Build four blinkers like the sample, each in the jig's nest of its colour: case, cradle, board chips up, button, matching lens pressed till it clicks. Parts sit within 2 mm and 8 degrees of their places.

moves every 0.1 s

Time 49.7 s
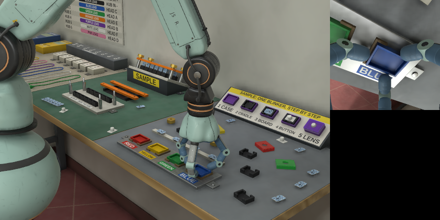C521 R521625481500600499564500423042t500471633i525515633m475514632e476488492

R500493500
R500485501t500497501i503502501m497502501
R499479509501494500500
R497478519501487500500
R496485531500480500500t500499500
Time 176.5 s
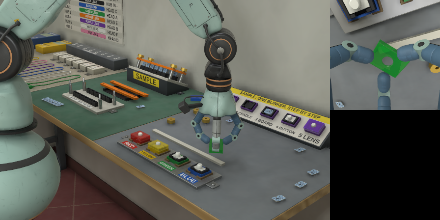C521 R531614495501600500508500600035t500476632i523512633m477512633e474487498

R470500501499468501500
R470500501500468500500
R470500501500468500500
R472501500500470501500
R474502500500472501500
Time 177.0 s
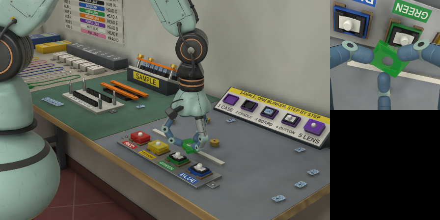C521 R515615495500600500452500588035t500476632i523512633m477512633e466480499

R480504500500478500500
R486505501500485500500
R492504500500492501500
hold
hold
hold
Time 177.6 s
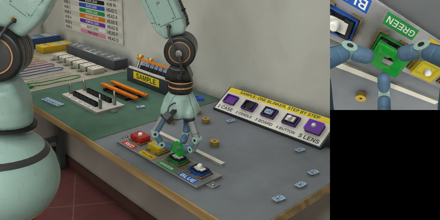C521 R510616495500600500436500577035t500476632i523512633m477512633e465479500

hold
R500501501500500499500
R500503501499500498500
R500505501498501497500
R500506501498501497500
R500506501498500497500
